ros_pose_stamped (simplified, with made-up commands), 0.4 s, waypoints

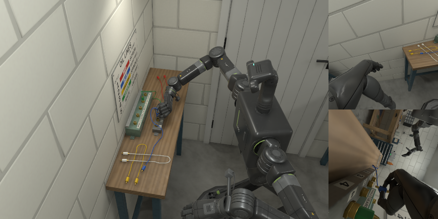R 470 -290 79, 86 37 -37, -38 93 4, 2, tips 18 34 106, 19 58 107, 7 45 62, -10 43 55, -22 42 51. L 346 401 257, 0 -34 -94, -100 0 0, 96, tips 15 12 123, 21 -106 124, 4 -106 125, -13 -107 122, -28 -104 102. Base. Camera 522 955 1296, -6 -73 -69, -100 8 0
right_pose: {position: {x: 0.4697, y: -0.2904, z: 0.0795}, orientation: {x: -0.146, y: 0.814, z: 0.126, w: 0.548}}
right_gripper: {position: 0.0022}
right_thumb: {thumb_x: 0.0182, thumb_y: 0.0345, thumb_z: 0.1057}
right_index: {index_x: 0.0185, index_y: 0.0578, index_z: 0.1065}
right_middle: {middle_x: 0.0067, middle_y: 0.0455, middle_z: 0.0625}
right_ring: {ring_x: -0.0101, ring_y: 0.0433, ring_z: 0.0554}
right_little: {little_x: -0.0223, little_y: 0.0420, little_z: 0.0509}
left_pose: {position: {x: 0.3462, y: 0.4015, z: 0.2569}, orientation: {x: 0.695, y: -0.697, z: 0.124, w: 0.124}}
left_gripper: {position: 0.0960}
left_thumb: {thumb_x: 0.0151, thumb_y: 0.0120, thumb_z: 0.1231}
left_index: {index_x: 0.0211, index_y: -0.1057, index_z: 0.1242}
left_middle: {middle_x: 0.0040, middle_y: -0.1062, middle_z: 0.1253}
left_ring: {ring_x: -0.0125, ring_y: -0.1069, ring_z: 0.1215}
left_little: {little_x: -0.0281, little_y: -0.1044, little_z: 0.1022}
base: {forward: 0.0000, left: 0.0000, turn_left: 0.000}

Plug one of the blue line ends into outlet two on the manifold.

right_pose: {position: {x: 0.4684, y: -0.2908, z: 0.0656}, orientation: {x: -0.153, y: 0.818, z: 0.116, w: 0.542}}
right_gripper: {position: 0.0000}
right_thumb: {thumb_x: 0.0191, thumb_y: 0.0426, thumb_z: 0.1017}
right_index: {index_x: 0.0196, index_y: 0.0517, index_z: 0.1035}
right_middle: {middle_x: 0.0067, middle_y: 0.0454, middle_z: 0.0626}
right_ring: {ring_x: -0.0103, ring_y: 0.0430, ring_z: 0.0556}
right_little: {little_x: -0.0219, little_y: 0.0420, little_z: 0.0512}
left_pose: {position: {x: 0.3464, y: 0.4015, z: 0.2568}, orientation: {x: 0.695, y: -0.697, z: 0.123, w: 0.124}}
base: {forward: 0.0000, left: -0.0001, turn_left: 0.000}
